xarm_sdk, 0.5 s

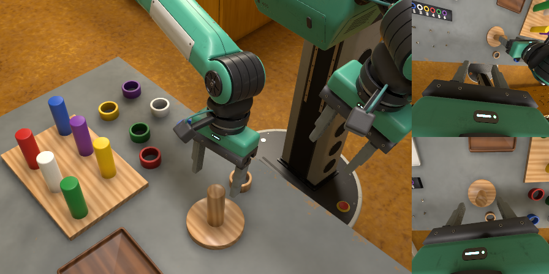R 549 240 160, 19 4 -98, 21 -98 0, 76. L 467 401 323, 9 -22 -97, 7 -97 23, 55. Camera 869 614 791, -43 -54 -73, -78 62 0
right.set_servo_cartesian([549.0, 240.0, 160.3, 180.0, -10.9, 12.4])
right.set_gripper_position(587)
left.set_servo_cartesian([466.7, 401.5, 323.0, 166.6, -4.3, 5.2])
left.set_gripper_position(427)

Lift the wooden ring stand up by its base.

right.set_servo_cartesian([548.5, 239.5, 113.0, 180.0, -10.9, 12.4])
left.set_servo_cartesian([466.6, 401.6, 323.0, 166.6, -4.3, 5.2])
